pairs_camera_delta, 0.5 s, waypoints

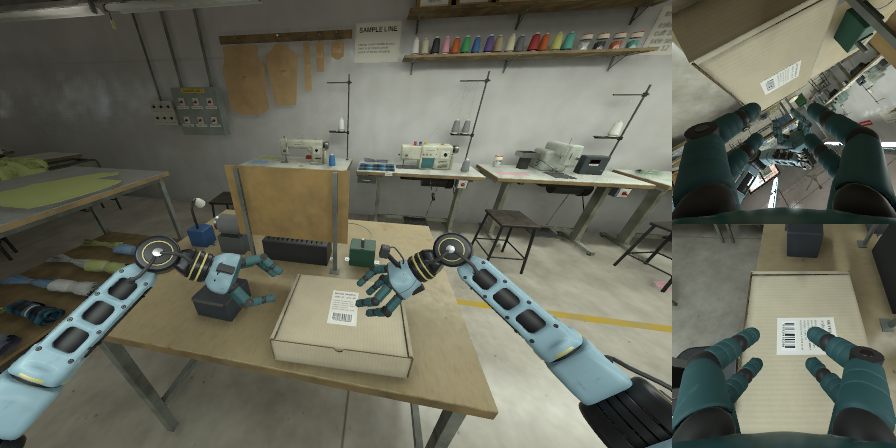R 72 173 534, -73 55 41, 13 -48 87, 46, tips 18 -31 131, 19 31 131, -19 32 131, -19 -32 131. L -153 141 521, 82 37 45, 14 -87 47, 45, tips 19 30 131, 19 -30 131, -19 -31 131, -19 30 131. Base. Camera 582, 0 -88 -48

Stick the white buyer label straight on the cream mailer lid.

R: position x=+93 y=-26 z=-33 rotation rx=-0.2 ry=-0.1 rz=-0.1 grip=-1 thumb thumb_x=+0 thumb_y=+0 thumb_z=+0 index index_x=+0 index_y=+0 index_z=+0 middle middle_x=+0 middle_y=+0 middle_z=+0 ring ring_x=+0 ring_y=+0 ring_z=+0 | L: position x=+1 y=+0 z=+0 grip=-1 thumb thumb_x=+0 thumb_y=+0 thumb_z=+0 index index_x=+0 index_y=+0 index_z=+0 middle middle_x=+0 middle_y=+0 middle_z=+0 ring ring_x=+0 ring_y=+0 ring_z=+0 | base forward=+0 left=+0 turn_left=+0.0
